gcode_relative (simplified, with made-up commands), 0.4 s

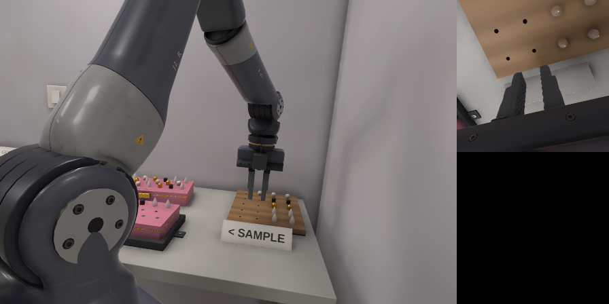R 512 2 948, 0 1 -100, 40 -92 -1, 21. Base. Camera -51 -260 1174, 83 52 -19, 54 -84 6

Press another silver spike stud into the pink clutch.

G91 G1 X28.8 Y-38.0 Z-26.4
